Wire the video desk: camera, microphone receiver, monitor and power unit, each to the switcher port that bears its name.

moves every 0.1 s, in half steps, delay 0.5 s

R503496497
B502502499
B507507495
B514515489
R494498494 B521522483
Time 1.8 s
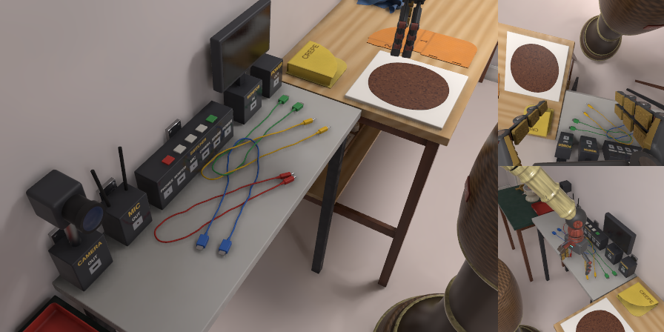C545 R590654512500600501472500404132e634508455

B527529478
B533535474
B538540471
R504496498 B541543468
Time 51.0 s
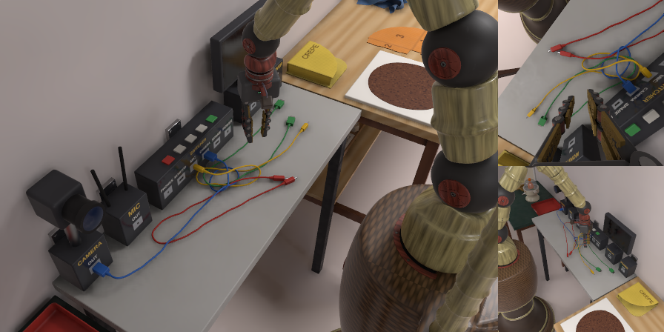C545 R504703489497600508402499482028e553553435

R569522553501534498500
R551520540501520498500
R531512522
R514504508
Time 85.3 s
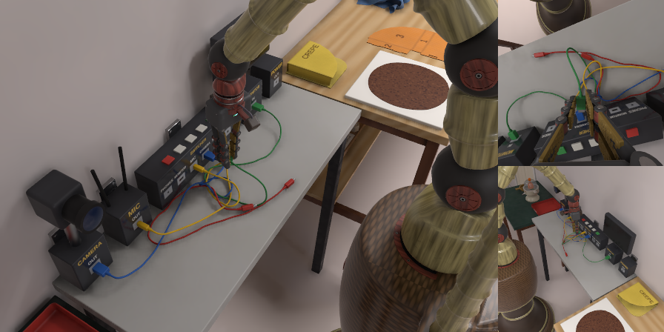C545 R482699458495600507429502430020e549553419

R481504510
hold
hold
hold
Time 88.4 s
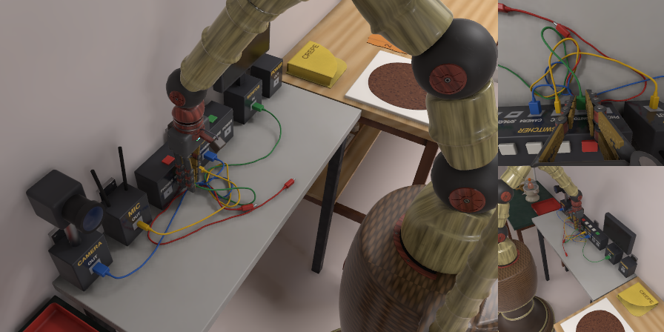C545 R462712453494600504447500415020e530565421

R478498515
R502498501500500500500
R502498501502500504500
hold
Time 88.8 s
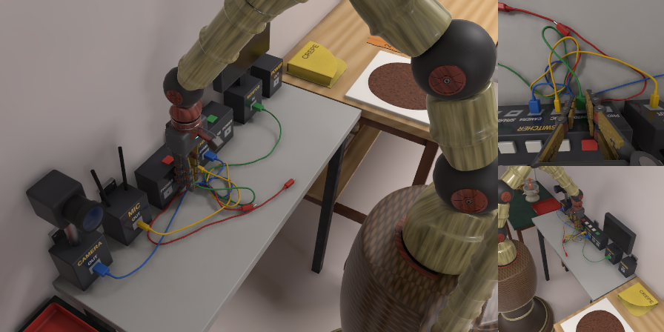C545 R460712454495600504447500415020e528566422

hold
hold
hold
R499496502502502504500
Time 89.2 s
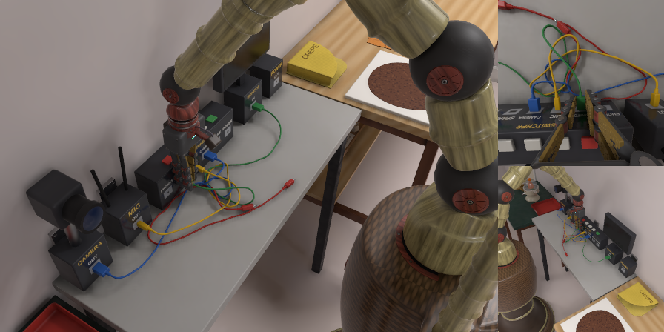C545 R460712454496600503447500415020e529566422

R503496499
R505496498
R505496498501500503500
hold
hold
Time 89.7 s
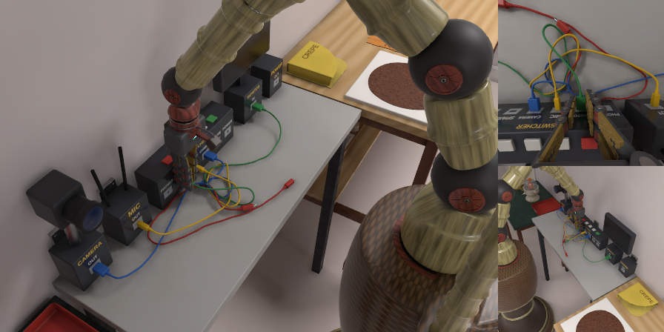C545 R460712454495600504448501415020e529566422

hold
R505496498500500500510
R505496498499500502508
hold
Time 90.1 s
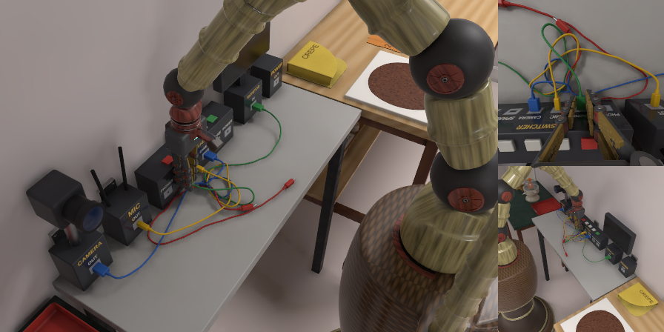C545 R460712454493600505448501415020e530565421

hold
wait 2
R504492500500502500500
R515472494500504500500
R528450486500512500500
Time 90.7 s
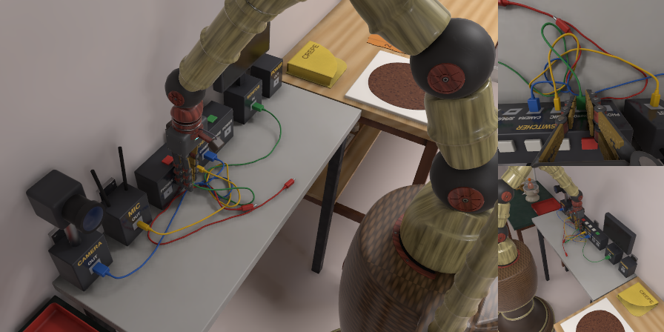C545 R460712454492600505448500415020e530565421

R540450482500534500500
R542466483500556500500
R540484486501566498500
R534490489501568498500
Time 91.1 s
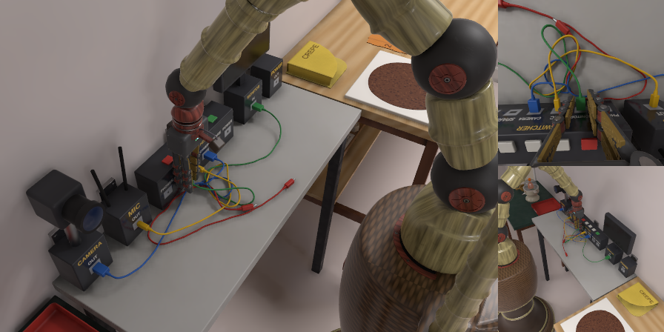C545 R461712453492600505447500415028e531565421

R531494490500570500500
R531496490500570500500
R531498490500570500500
R528498491500570500500
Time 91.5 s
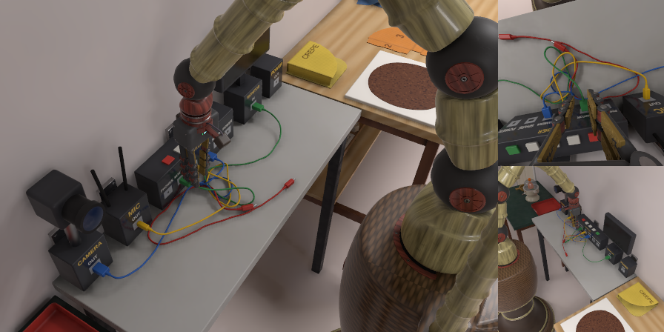C545 R467703450493600507430500428028e538558417

R528498491500570500500
R528500491500570500500
R528500491500570500500
R527500492500570500500
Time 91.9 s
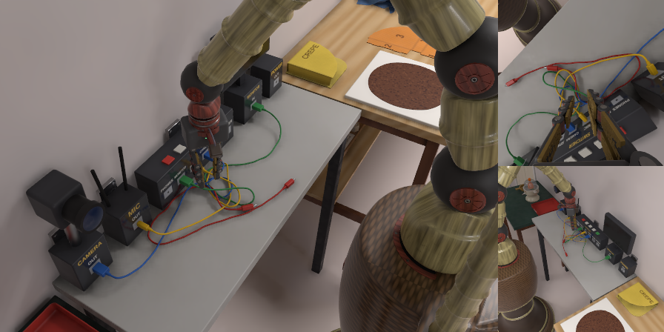C545 R474703447498600509403500475028e541556414

R526500491500570500500
R526500491500570500500
R528502491500570500500
R528504491500568500500
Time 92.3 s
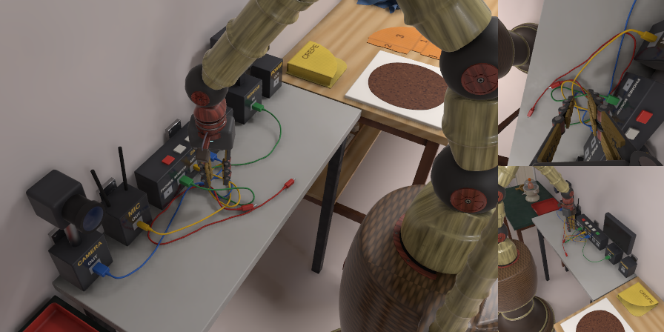C545 R479703446502600509402500518028e542556413

R531510490500562500500
R531514490500554500500
R532520488500540500500
R528522491500528500500
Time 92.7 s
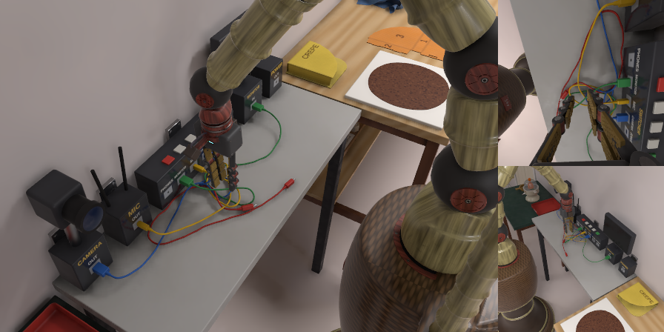C545 R484704444506600507426500567028e544555413

R519514495500514500500
hold
hold
hold
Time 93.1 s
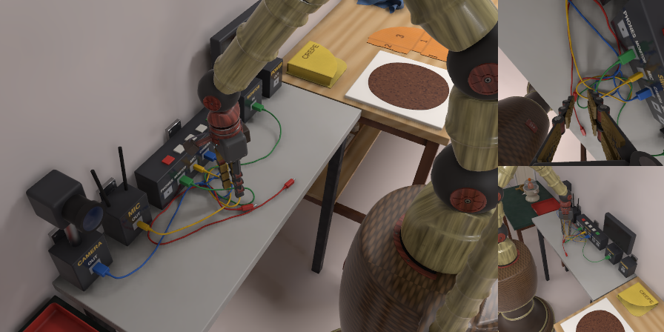C545 R490707442508600504460500592028e545556413

hold
R515502502498504503492
R526508503499506506500
R535510504499506506500
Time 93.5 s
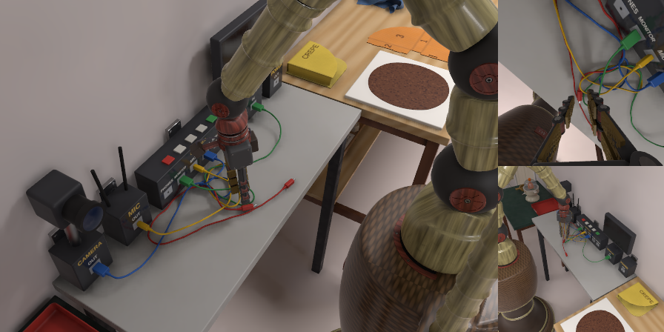C545 R493709441508600503468500595028e544556414

R532510504499506506500
R523516504
R515524502499504502500
R500526500
R490522497
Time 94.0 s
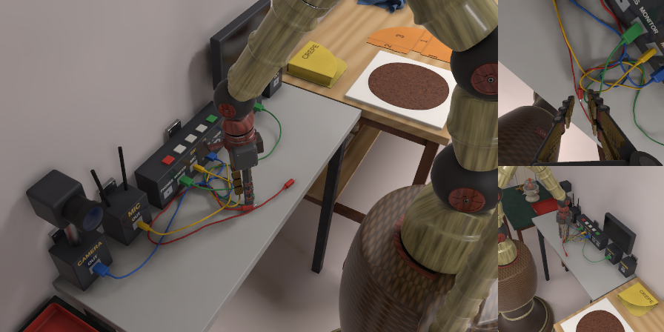C545 R497711441506600502471500596028e547556415

R481516494
R479512493
R478510494
R482508495
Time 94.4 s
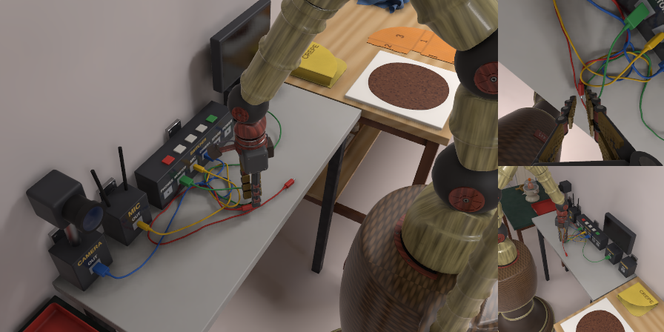C545 R500715441504600501474500597020e547557416

hold
R497498501
hold
hold
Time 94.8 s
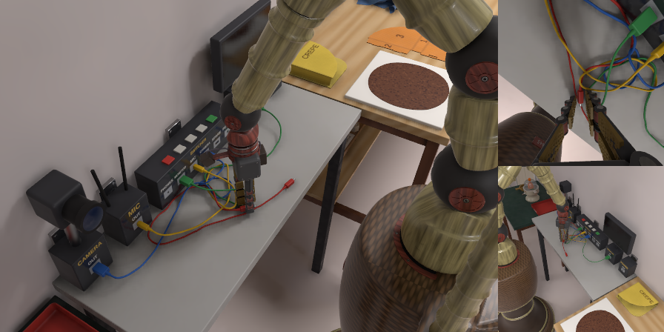C545 R495719440504600501474500597020e541560417

hold
hold
R503498499499500502480
hold
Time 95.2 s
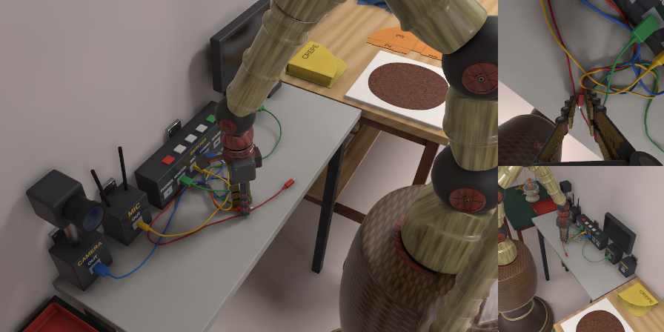C545 R493720440504600501474500597020e540561417

hold
hold
hold
hold
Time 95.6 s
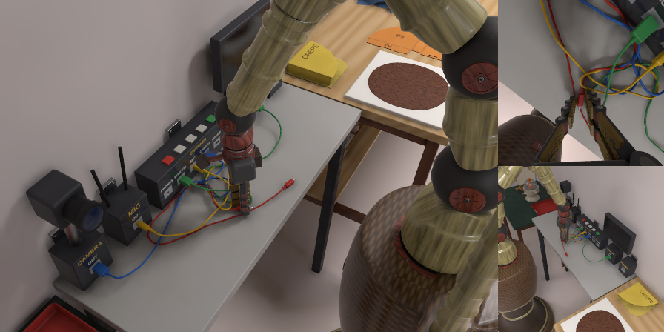C545 R493720440504600501474500597020e540561417

hold
hold
hold
hold
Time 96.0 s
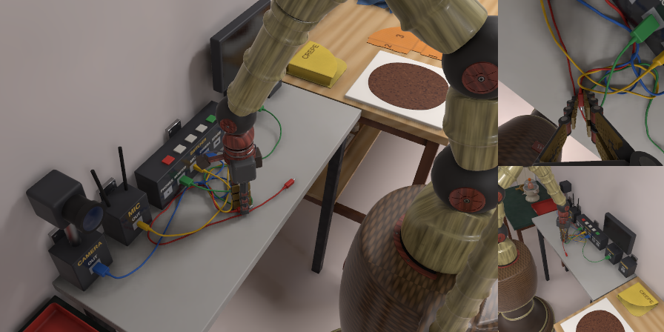C545 R493720439503600501474500597012e540561417

R507474504500496500500
R511452509500490500500
R521442528502478501500
R532450548500466500500
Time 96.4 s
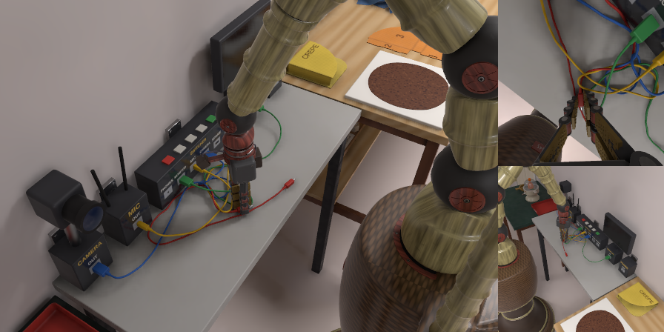C545 R493720440503600501474500597011e540561417

R542468568500456500500
R542484579500454500500
R544500580501454498500
R542506579501454498500
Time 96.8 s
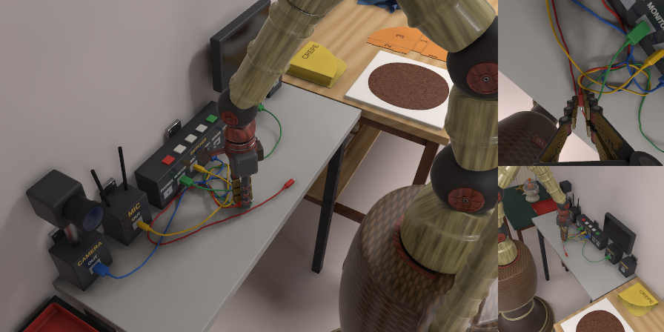C545 R495713442503600502467499594011e546557416

R544514576501458498500
R541520569502464501500
R530530549502472501500
R517538523503482499500
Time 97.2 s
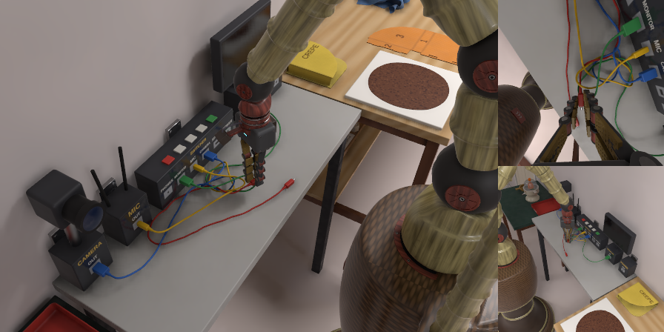C545 R503709457502600502440500580011e552555421

R504536505
R498526495
R498512495
hold
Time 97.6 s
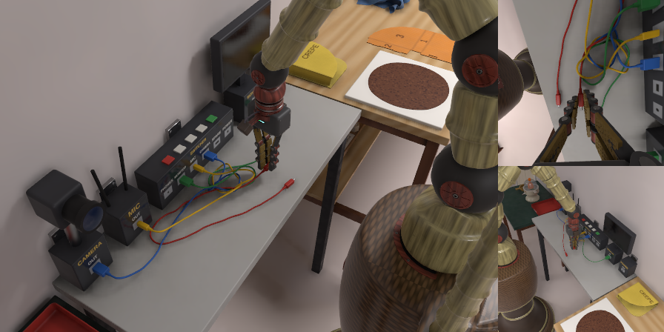C545 R511714470501600502421500562011e553558430

hold
hold
hold
R500498500500498500513
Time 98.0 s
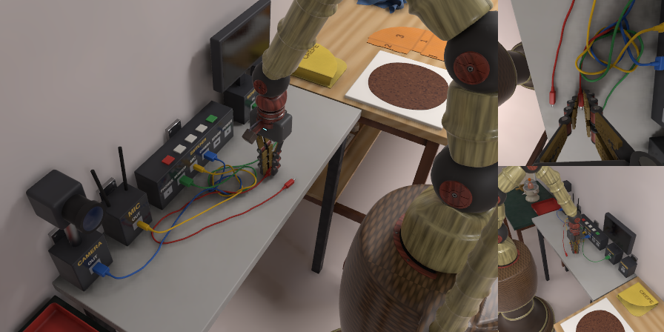C545 R511720471502600503419500559011e549561432

hold
hold
R503498499
hold
hold
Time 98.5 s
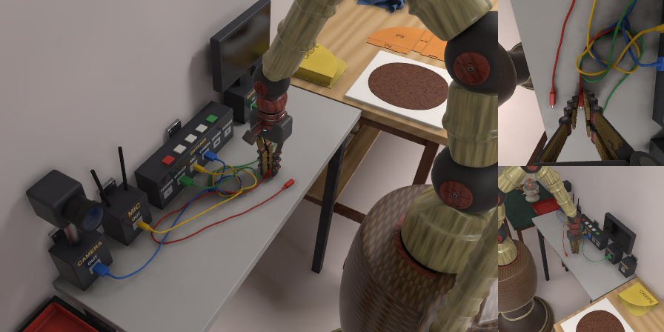C545 R511720471502600503419500559011e549561432

R500496496
R493496492504500498500
R491496488506500497500
R493498489507500495500
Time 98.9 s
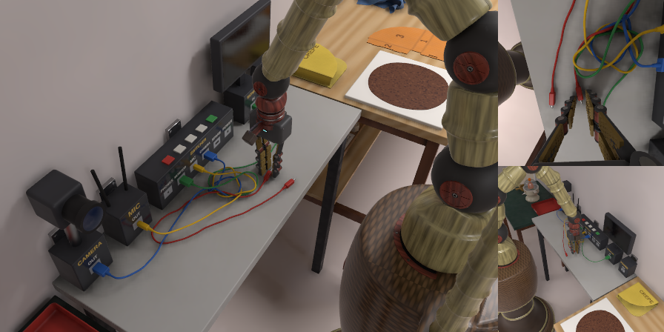C545 R511721471502600503419500558024e549561433

R498498492
hold
hold
hold
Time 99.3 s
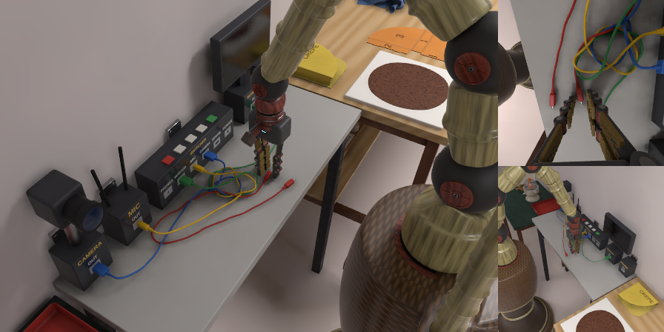C545 R509720469503600505419500558024e548561431

hold
hold
hold
hold
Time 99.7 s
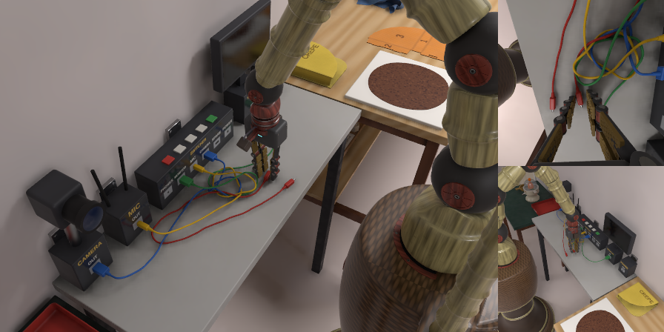C545 R509721468505600507419500558024e547562430

R501496498
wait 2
R503498499
hold
R504498498
R499498493500490500500
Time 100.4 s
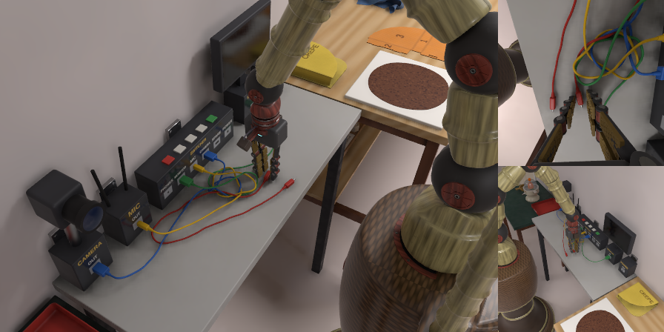C545 R509720468505600507419500558024e547562430

R498498487500480500500
R497498485500476500500
R499496486500478500500
R499496490500486500500
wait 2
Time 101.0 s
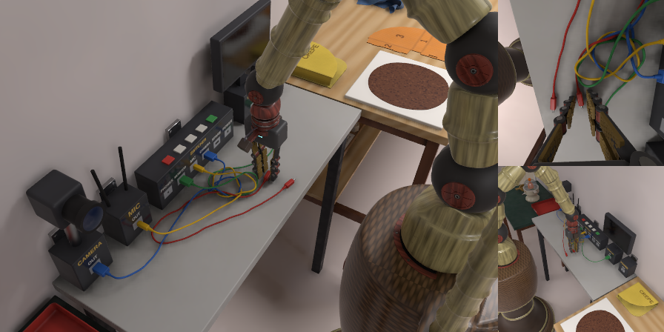C545 R508721467505600507415500553024e547561429

hold
R500498500500500500476
R499498497
hold
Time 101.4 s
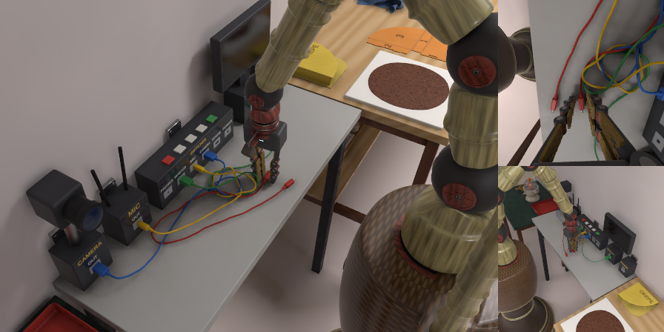C545 R508720465504600508410500543024e547561428

hold
hold
R502496501
hold
hold
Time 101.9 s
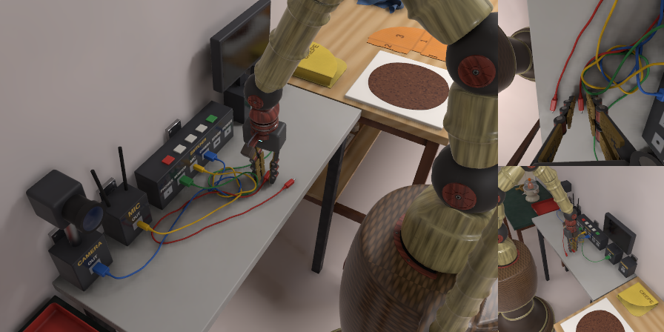C545 R508721465504600508410500543024e547561428

hold
hold
hold
hold
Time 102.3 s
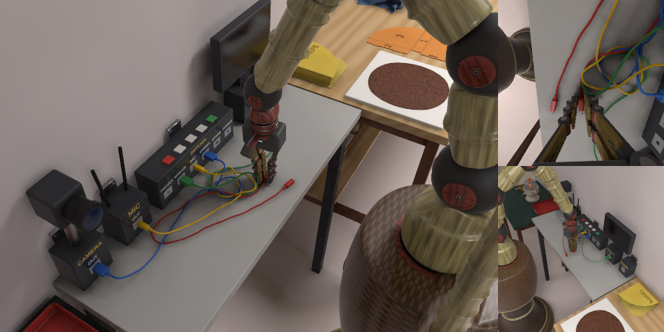C545 R507721465504600508410500543012e547561428

hold
R508478514
R515458527499498502500
R509440533499482502500
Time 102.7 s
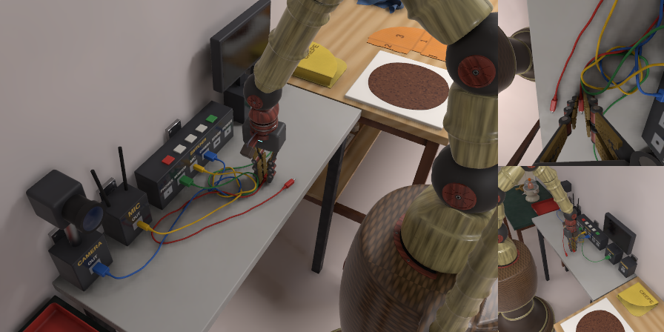C545 R507721465504600508410500544011e547561428

R500438528500462500500
R489454528501446498500
R488476530500438500500
R486490533500434500500
R487492534500434500500
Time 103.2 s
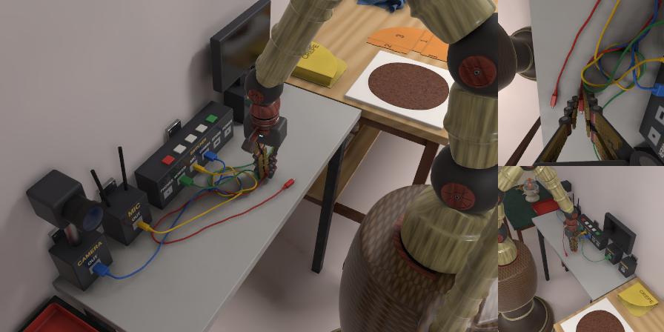C545 R509715468503600508409499542011e552557427

R487494534500434500500
R488496533500434500500
R487500534501434503500
R486502536501434503500
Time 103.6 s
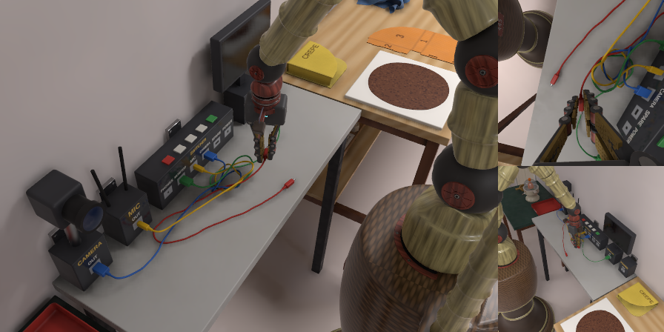C545 R507708474500600508400500505011e554555427

R485508538500436500500
R483510539500438500500
R479514537500446500500
R473510535502458501500
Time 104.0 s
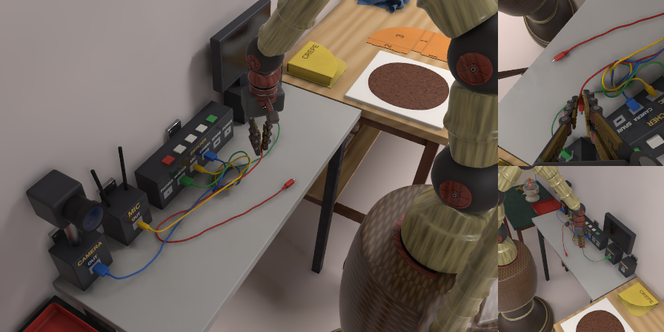C545 R504707481497600508408500460011e553557431

R470508529502474501500
R472504521502488501500
R484502512
hold
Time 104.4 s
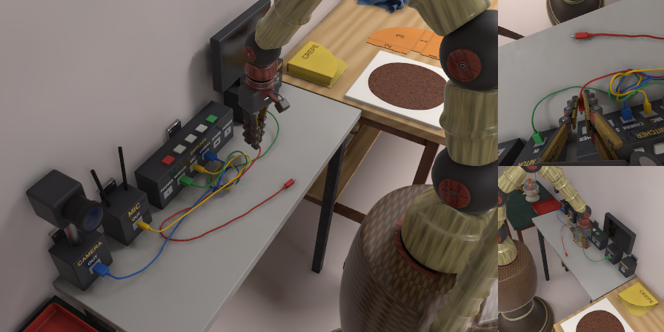C545 R500710489494600505434499425011e551561438

hold
hold
hold
R501498498
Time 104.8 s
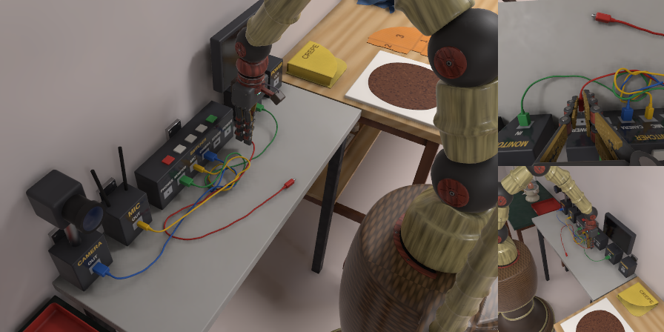C545 R495712494493600504447500415011e547564441

hold
hold
hold
hold
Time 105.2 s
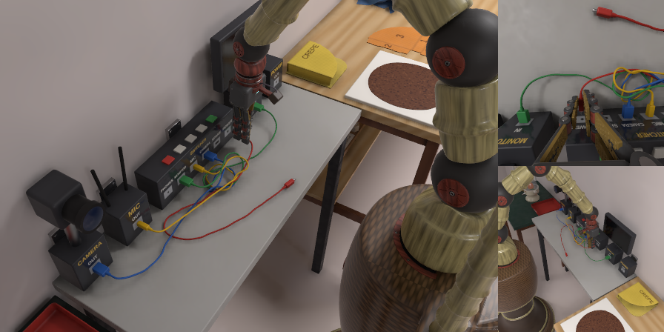C545 R494712495493600505447500415011e547564441

hold
R497496501500498500500
R494496503500496500500
R492496507500494500500
R492496507500494500500
R492496507
R493496505
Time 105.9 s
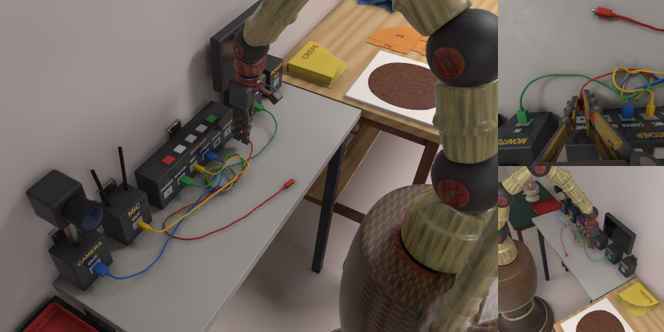C545 R494712495493600504447500415011e547564441

R493496505
R490496506
R490496506
R489496507
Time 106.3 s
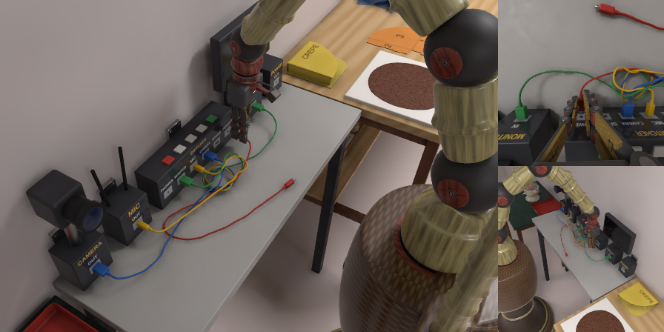C545 R492712496493600504450500413011e546565442

R488494509
R485494510
R481494512
R479494513
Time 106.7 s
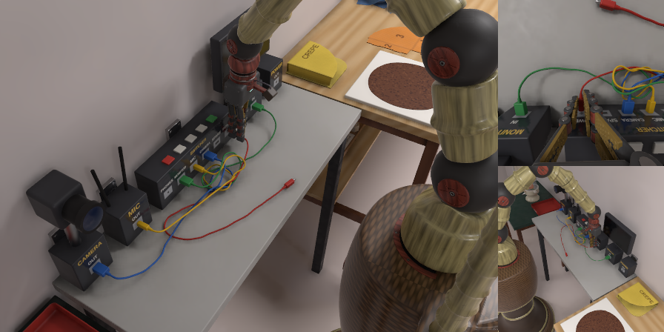C545 R490712497493600504450500413011e545566443

R478496515
R478496515
hold
R500498500500500500500
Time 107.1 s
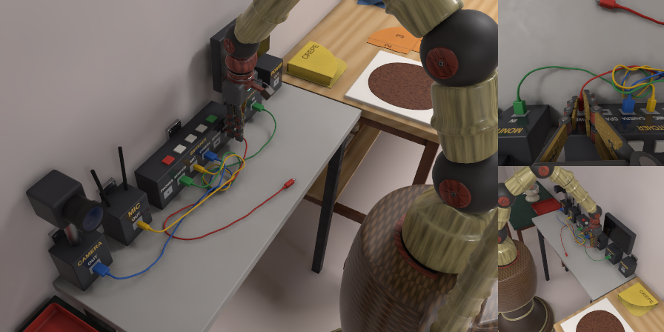C545 R489712497494600503450500413011e543568444

hold
hold
hold
hold
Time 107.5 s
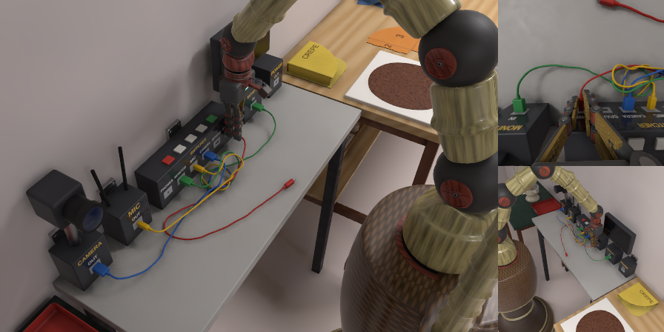C545 R488712498495600502450499413011e542569445

hold
R502498497
R505498496
hold
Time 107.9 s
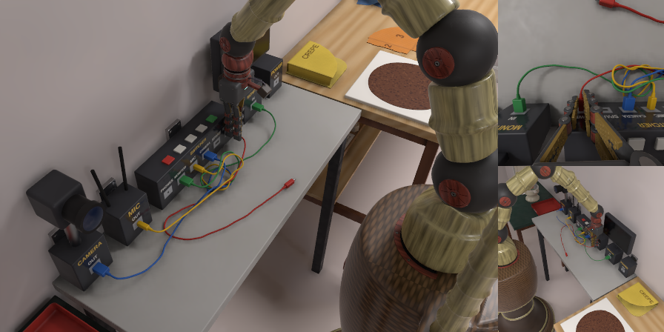C545 R488712498496600502450500413011e543568444

hold
hold
R505498496500500500517
hold
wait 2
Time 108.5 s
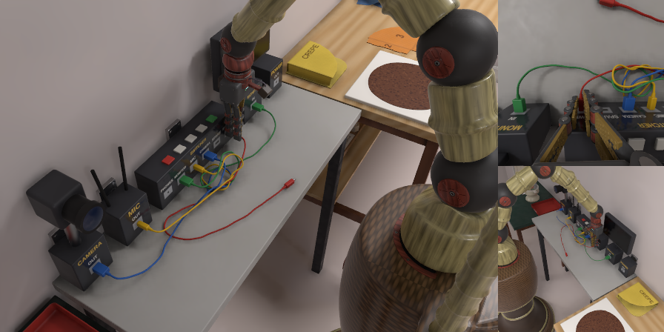C545 R488712498495600502450500413011e543567444

hold
hold
hold
hold
R508484493
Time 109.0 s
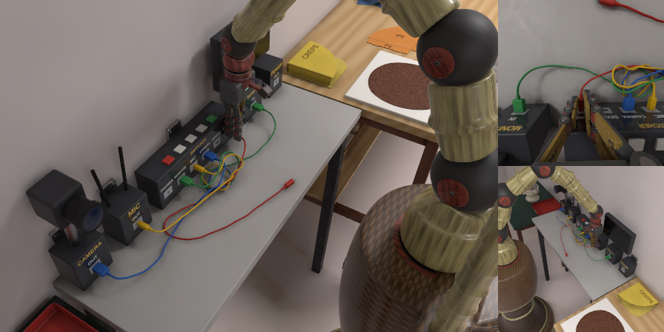C545 R489712498495600502450500413017e543567444

R520462486500504500500
R534448473502518501500
R543452457502540501500
R546470448500556500500
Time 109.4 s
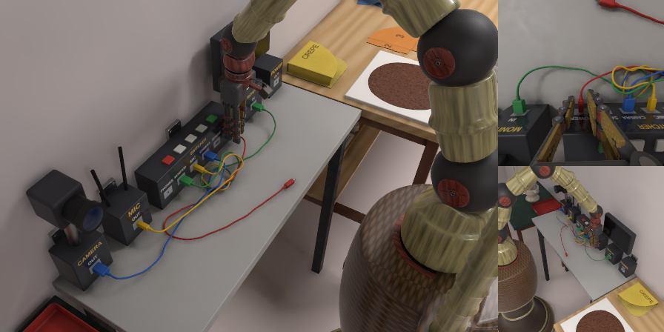C545 R489712498495600502450500413028e543567444

R540484449500564500500
R536492453500566500500
R533496459500566500500
R533496459501566498500
